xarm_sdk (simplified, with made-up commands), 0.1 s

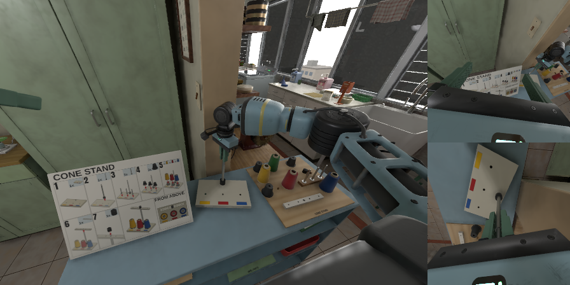R 569 -209 192, 0 0 -100, 95 30 0, 11. L 435 233 534, 78 -34 -53, -43 -90 -5, 110. Base. Head -17 34. Camera 123 -26 601, 79 -24 -56, -29 -96 0
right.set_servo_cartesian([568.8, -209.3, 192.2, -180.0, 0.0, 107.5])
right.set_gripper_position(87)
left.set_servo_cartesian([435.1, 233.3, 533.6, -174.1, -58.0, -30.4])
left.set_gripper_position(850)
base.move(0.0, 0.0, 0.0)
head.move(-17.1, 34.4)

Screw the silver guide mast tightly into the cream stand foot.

right.set_servo_cartesian([570.7, -209.9, 192.2, -180.0, 0.0, 81.0])
right.set_gripper_position(61)
left.set_servo_cartesian([435.8, 233.5, 533.1, -174.1, -58.0, -30.4])
head.move(-17.0, 34.4)
